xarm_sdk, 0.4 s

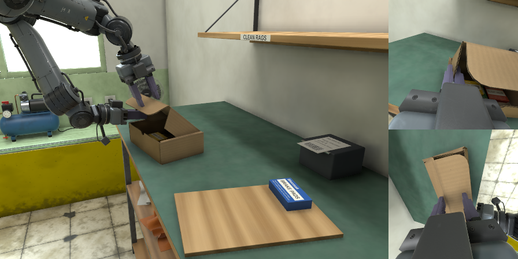R 209 -24 176, 33 -1 -94, -94 5 -33, 43. L 239 91 94, 99 -3 -16, -3 -100 1, 6. Base. Camera -169 -836 378, 53 79 -32, 83 -56 -1
right.set_servo_cartesian([208.7, -23.8, 175.6, -160.6, 0.1, -92.9])
right.set_gripper_position(388)
left.set_servo_cartesian([239.0, 91.3, 94.5, 175.4, -80.9, 2.7])
left.set_gripper_position(55)
base.move(0.0, 0.0, 0.0)

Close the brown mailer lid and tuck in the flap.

right.set_servo_cartesian([203.5, -23.8, 187.3, -160.4, 0.0, -92.9])
right.set_gripper_position(389)
left.set_servo_cartesian([239.1, 91.0, 94.5, 175.4, -80.8, 2.6])
left.set_gripper_position(181)
